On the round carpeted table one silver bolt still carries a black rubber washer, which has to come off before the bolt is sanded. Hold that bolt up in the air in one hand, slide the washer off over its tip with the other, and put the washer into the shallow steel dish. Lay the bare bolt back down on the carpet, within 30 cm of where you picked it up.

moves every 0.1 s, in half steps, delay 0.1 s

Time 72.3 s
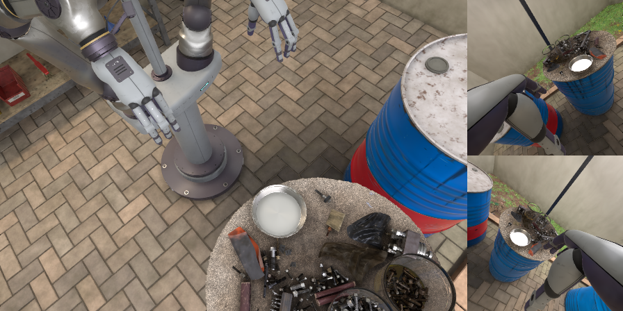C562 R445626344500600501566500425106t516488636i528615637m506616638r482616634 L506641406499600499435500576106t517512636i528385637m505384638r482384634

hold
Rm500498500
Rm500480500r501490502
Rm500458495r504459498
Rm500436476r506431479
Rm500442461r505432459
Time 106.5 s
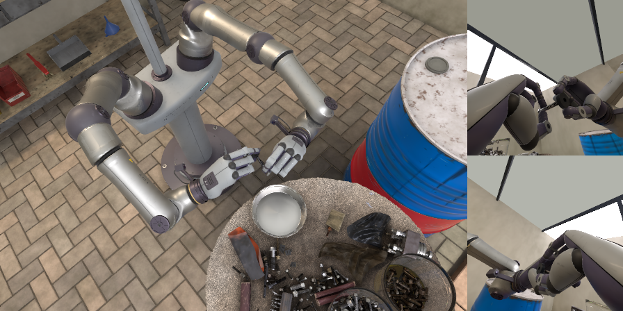C562 R496669337581532548539408495000t516533636i524568638m506532579r489527571 L500670322435521427489593536000t517459613i524442614m505468579r489472570

hold
hold
R484496494499500501500
R467494486494500503500
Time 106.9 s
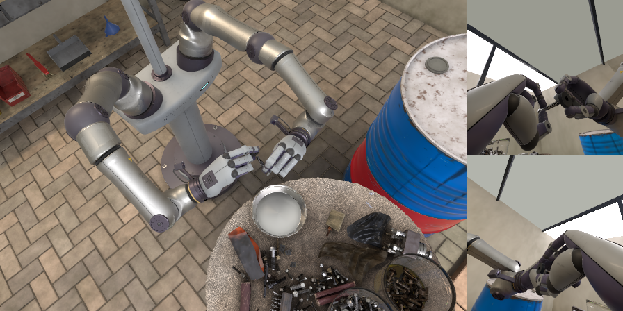C562 R495669336581533548539408496000t516533636i524568638m505532579r489527571 L500670322435521427489593536000t517459613i524442614m505468579r489472570

R464500478485500508500
R470508470478502512500 L500502500
R480514460472506513500 L501508499503498497500
R489520452470508516500 L504514496505498494500
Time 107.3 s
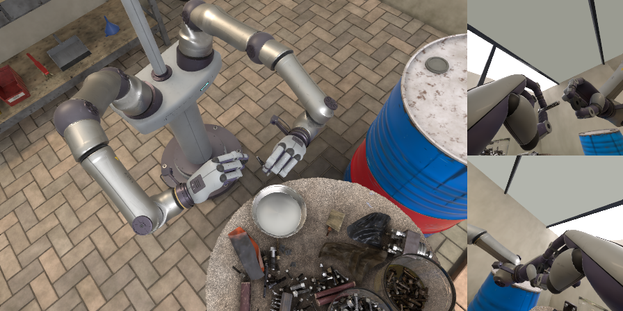C562 R488671329579546540546412509000t516533636i524568638m506532579r489527571 L500671322435522427490592537000t517459613i524442614m505468579r489472570

R497520446468508517500 L513520495508496488500
R504516442467512516500 L520526496509494484500
R508516440467514516500 L533526500509490481500
R513514438467514516500 L541524505509488478500
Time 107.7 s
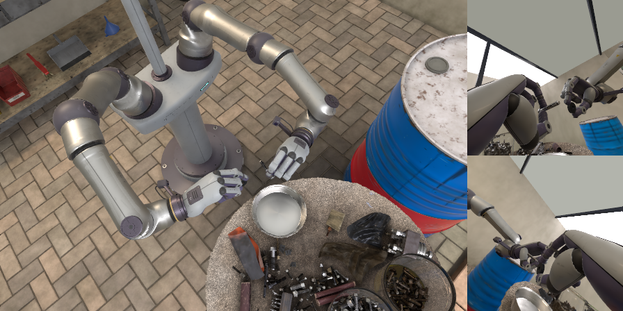C562 R488676316575563521558422525000t516533636i524568638m506532579r489527571 L505677321442533426498591542000t517459613i524442614m505468579r489472570

R515510438467514513500 L549520509509490478500
R520506442467512513500 L549518509509490478500
R526506448467512513500 L549516509509490478500
R530506455465510512500 L546512509509490478500
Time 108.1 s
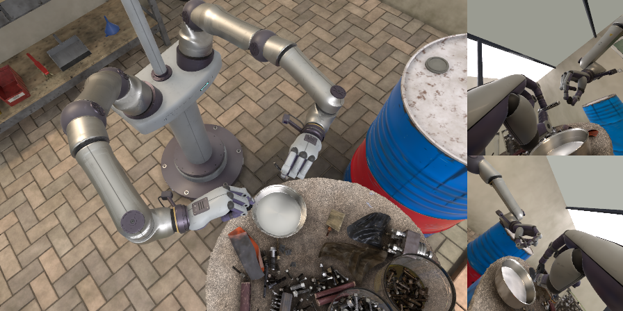C562 R493679301568573494569439539000t516533636i524568638m505532579r489527571 L517682324456548424510587549000t517459613i524442614m505468579r489472570

R538508464462506512500 L543514509510490477500
R544510478465502512500 L538512505510490477500
R554518495464496513500 L536514502510490477500
R557524509465492514500 L530514500510488477500
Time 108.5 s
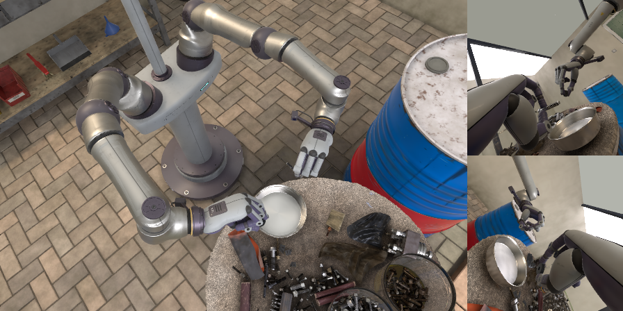C562 R502681297563575477573455552000t516533636i524568638m505532579r489527571 L525685325469558425519581555000t517459613i524442614m505468579r489472570

R559534524468486514500 L525514499512488478500
R555544534472482513500 L522514496512490478500
R549548539476482511500 L522516493512490478500
R539548538482484511500 L521514492512490478500
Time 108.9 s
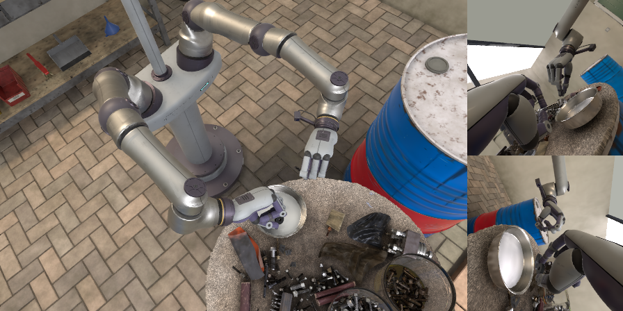C562 R514690303559575469568475568000t516533636i524568638m505532579r489527571 L531689324485568428527572563000t517459613i524442614m506468579r489472570

R527544530488488508500 L517514494510490480500
R517538520493492505500 L514514494508492483500
R508530512497494503500 L511510494505494486500
R505524507 L508506494505494488500
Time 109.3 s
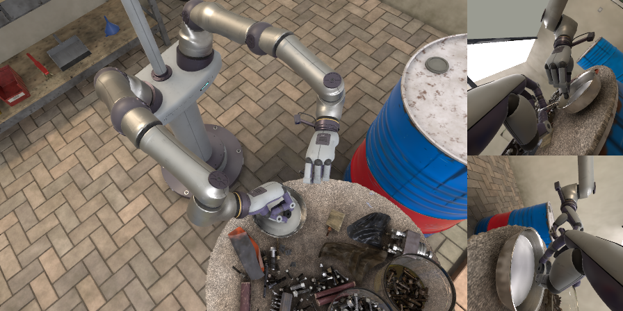C562 R518699308558575468564482575000t516533636i524568638m505532579r489527571 L535692323499574432532564569000t517459613i524442614m506468579r489472570

R502516504499500501500 L506504497504496493500
R501510501 L504504498503498494500
hold
hold
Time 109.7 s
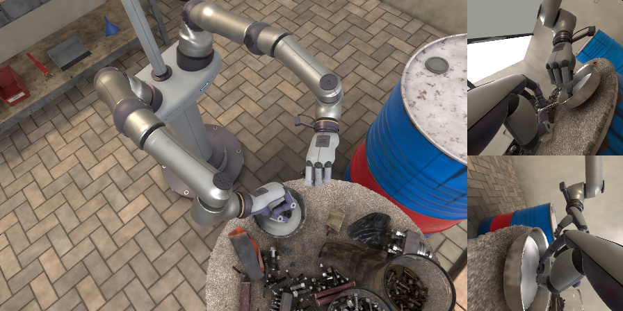C562 R518701308557575467564483575000t516533636i524568638m506532579r489527571 L536693322503575434534561571000t517459613i524442614m506468579r489472570

hold
Rt503510498i499490497
Rt501503499i500497499
Rt500499500i500501500
Rt500499500i500501500
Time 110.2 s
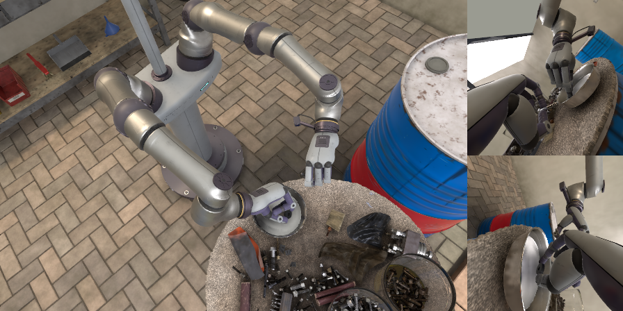C562 R518701308557575467564483575003t516531637i524569638m506532579r489527571 L536693322503575434534561571000t517459613i524442614m505468579r489472570

Rt500499500i500502500
Rt500498500i500502500
Rt500495500i500506500m500500503r500500503
Rm500502510r500501510
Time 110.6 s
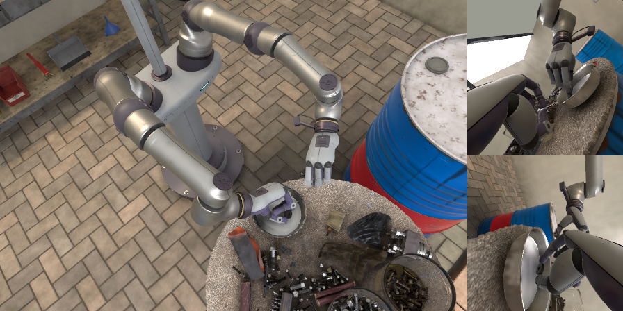C562 R518701308557575467564483575006t516529637i524572638m506532579r489527571 L536693322503575434534561571000t517459613i524442614m505468579r489472570

Rm500502513r500501510
Rt501499500m500503513r500502510
R499498501m500503509r500502508 L500500500500498500500
R497484500m500502506r500502506 L504506498501496496500
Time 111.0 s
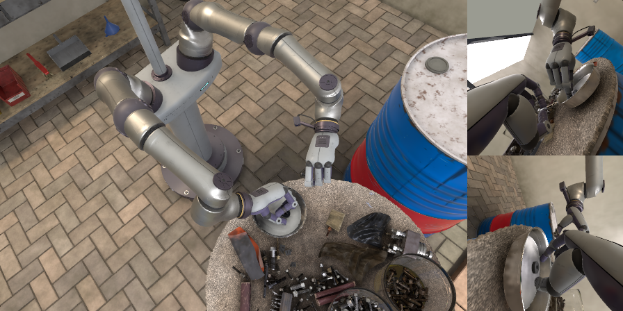C562 R518701308557575468564483575013t516526637i525576638m505535596r489530585 L537693322504575434533561572000t517459613i524442614m506468579r489472570

R492468500500498500500r500501504 L508510497504496490500
R479456502m500501502 L512510492506494487500
R461450505499498501500 L514510491508490483500
R441446509499496501500 L512516489509488476500
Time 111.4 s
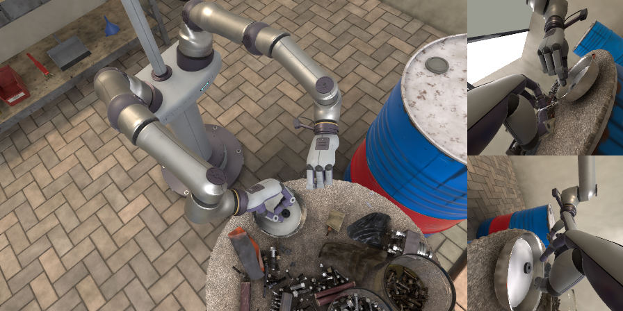C562 R513692309558575468563484576014t517526637i525576638m505536598r489530588 L539695321514577437535555576000t517459613i524442614m506468579r489472570

R430446512500496503500 L511522488507488474500
R427440512503500503500 L512522487506490473500
R434436510504502501500 L518520486504492474500
R441442509503502500500 L518522486503494481500
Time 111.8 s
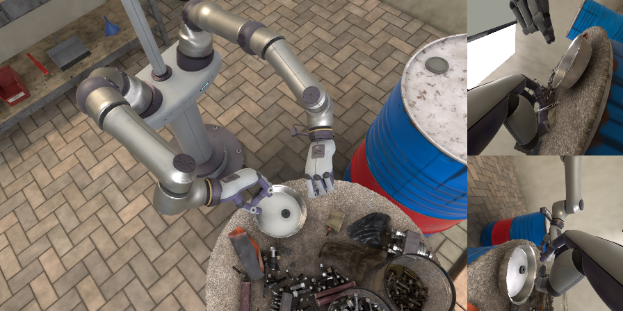C562 R498679311557576469563484576014t517526637i525576638m505536598r489530588 L543700319534575443539544581000t517459613i524442614m505468579r489472570

R448452507500502500500 L515524487502496489500
R455462505499502499500 L512520489501498493500
R463474505 L507516493
R473484506 L503510497
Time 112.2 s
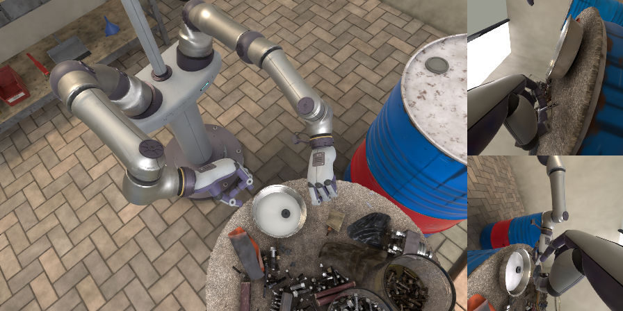C562 R488670312558575467564483575014t517526637i525576638m505536598r489530588 L546704316539573444540541582000t517459613i524442614m505468579r489472570

R482488505
hold
hold
R500500500
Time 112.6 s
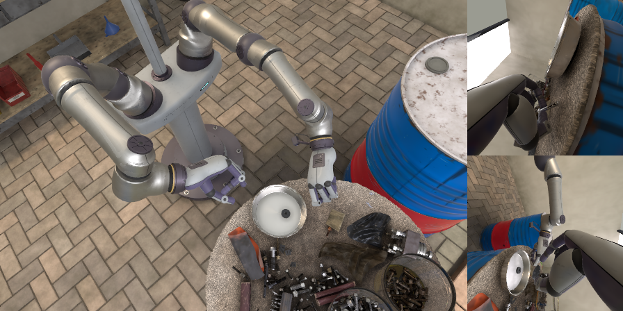C562 R486669313557575468564483575014t517526637i525576638m506536598r489530588 L546705316539573444540541582000t517459613i524442614m506468579r489472570

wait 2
L500504500
L500510500
L500512500
L500512500
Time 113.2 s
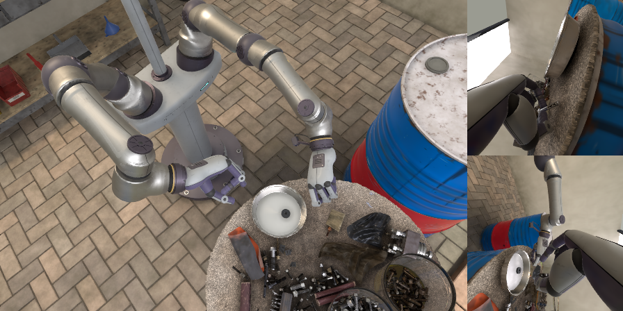C562 R486669313557575468564483575014t517526637i525576638m505536598r489530588 L546706316539573444540541582000t517459613i524442614m505468579r489472570

L500512500
L500512500
L500500500
hold
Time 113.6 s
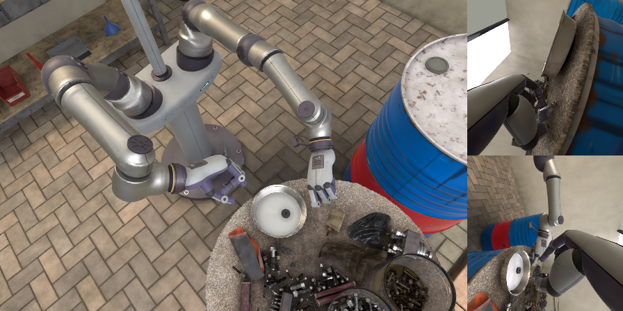C562 R486669313557575468564483575014t517526637i525576638m505536598r489530588 L546707316539573444540541582000t516458612i524442614m505468579r489472570

hold
hold
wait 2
Lt501498499i500503498
Lt499500500i500501500
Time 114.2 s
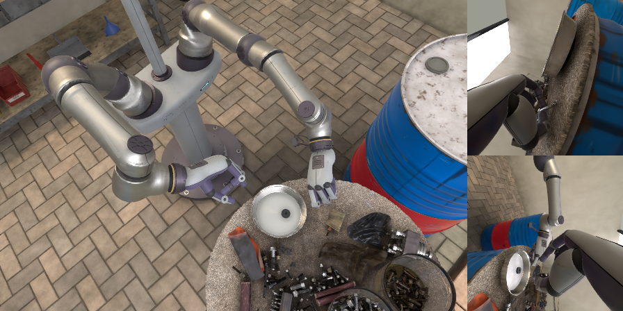C562 R486669313557575468564483575014t517526637i525576638m505536598r489530588 L546707316539573444540541582000t517459613i524441614m505468579r489472570

Lt500501500i500499500
Lt500502500i500498500
Lt500503500i500498499
Lt500504500i500497499
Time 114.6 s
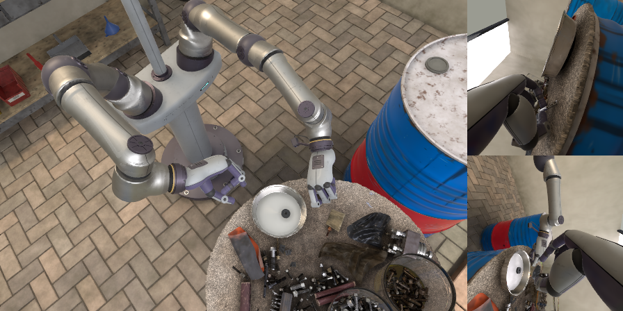C562 R486669313557575468564483575014t517526637i525576638m505536598r489530588 L546707316539573444540541582000t516460612i524439614m506468579r489472570

Lt501507499i501491500m500499508r500500507
Lt502509500i501492500m500498510r500499510
Lt502510502m500498510r500499510
Lt503509503i500499500m500497510r500498510
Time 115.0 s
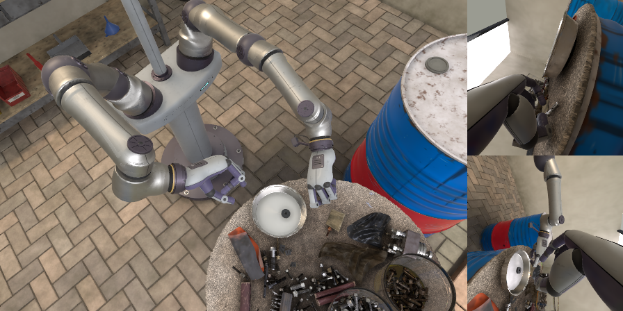C562 R486669313557575468564483575014t517526637i525576638m506536598r489530588 L546706316539573444540541582001t516466611i525431614m505467588r489471579

L501504501t503508502m500497509r500498508
L501500501m500498507
L501490501t503506501m500499504r500499503
L502478504
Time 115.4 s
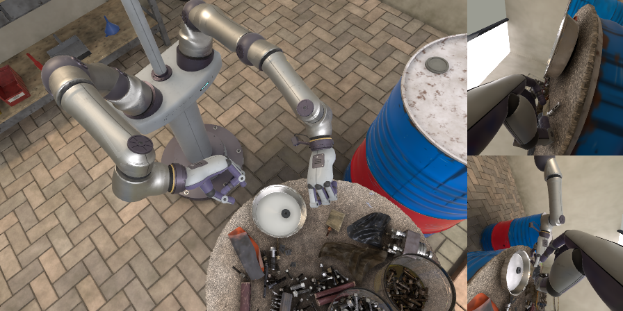C562 R486669313557575468564483575014t517526637i525576638m505536598r489530588 L546704317539574444540541582009t519473613i525431614m505464598r489469587

L499466516500500503500t501501501
L494464530502502507500t499495500
L488458543503502508500t498494500
L483442552502502507500t498495499
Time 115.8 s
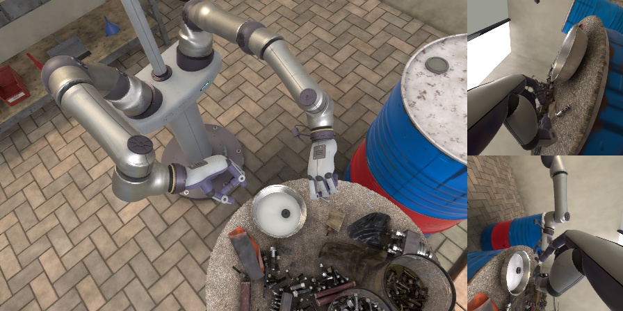C562 R486669313557575468564483575014t517526637i525576638m505536598r489530588 L545698323536575445539541582006t518469614i525431614m506464598r489469588

L477430555499500501500
L478436551497500497500
L482444543497500494500
L491464537500500494500
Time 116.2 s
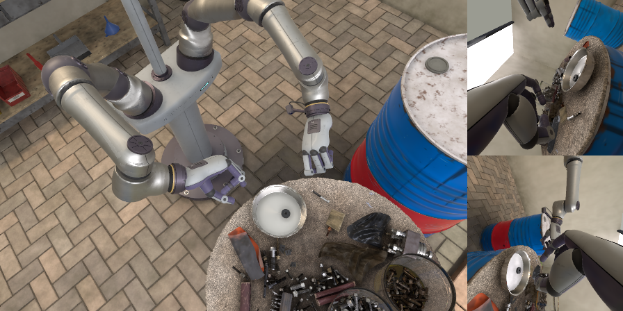C562 R486669313557575468564483575014t517526637i525576638m505536598r489530588 L540683334537573443540542581003t517467613i525431614m505464598r489469588

L492476533501500496500
L494486524
L495492514
hold
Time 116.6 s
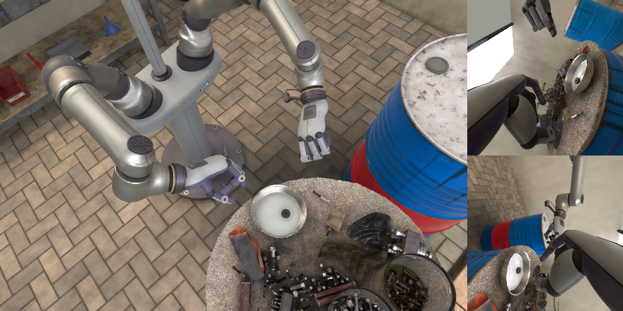C562 R486669313557575468564483575014t517526637i525576638m505536598r489530588 L539680339539573444540541582003t517467613i525431614m505464598r489469588

hold
hold
hold
hold
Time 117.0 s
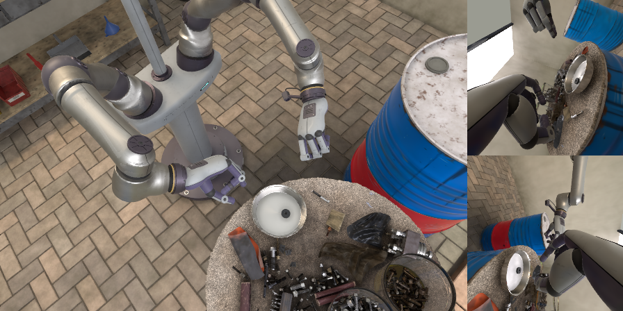C562 R486669313557575468564483575014t517526637i525576638m505536598r489530588 L539680339538573444541541582003t517467613i525431614m506464598r489469588

hold
hold
hold
hold
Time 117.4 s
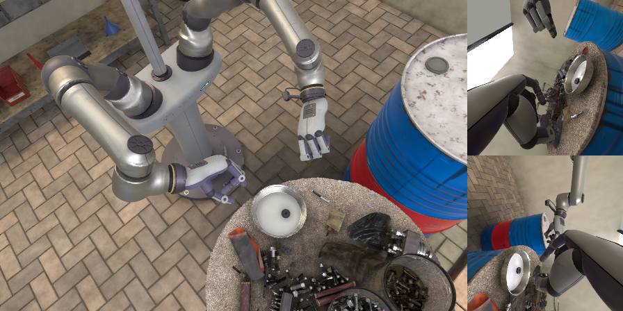C562 R486669313557575468564483575014t517526637i525576638m505536598r489530588 L539680339538573444541541582003t517467613i525431614m505464598r489469588

done
